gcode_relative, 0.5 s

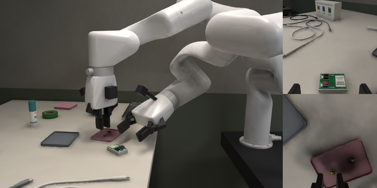R 643 -118 61, 0 0 -100, -68 -73 0, 19. L 548 -42 53, 68 62 -39, 68 -74 0, 79. Camera 513 770 347, 1 -98 -22, -100 -1 0

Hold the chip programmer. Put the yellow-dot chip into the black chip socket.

T1 G91 G1 X0.3 Y-0.8 Z0.1
T2 G91 G1 X0.7 Y-0.9 Z-0.8
